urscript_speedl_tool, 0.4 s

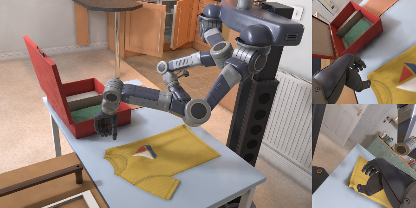R 178 690 1190, 13 97 -21, 52 -25 -82, 41, tips 15 19 125, 21 75 125, 4 74 126, -13 75 122, -27 77 109. L -138 689 990, 14 97 -21, 52 -25 -82, 40, tips 15 -19 124, 21 -75 125, 4 -74 125, -12 -75 122, -27 -77 109. Base. Camera 776, 3 48 88, 100 -6 0

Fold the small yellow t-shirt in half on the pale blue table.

speedl(in_tool([-0.003, 0.004, 0.000, 0.00, 0.00, 0.00]), a=5) # right
rq_move(148) # right
set_thumb([0.000, 0.000, 0.000]) # right
set_index([0.000, 0.000, 0.000]) # right
set_middle([0.000, 0.000, 0.000]) # right
set_ring([0.000, 0.000, 0.000]) # right
set_little([0.000, 0.000, 0.000]) # right
speedl(in_tool([0.001, 0.008, 0.004, 0.00, 0.00, 0.00]), a=5) # left
rq_move(148) # left
set_thumb([0.000, 0.000, 0.000]) # left
set_index([0.000, 0.000, 0.000]) # left
set_middle([0.000, 0.000, 0.000]) # left
set_ring([0.000, 0.000, 0.000]) # left
set_little([0.000, 0.000, 0.000]) # left
set_base([0.000, 0.000, 0.000])
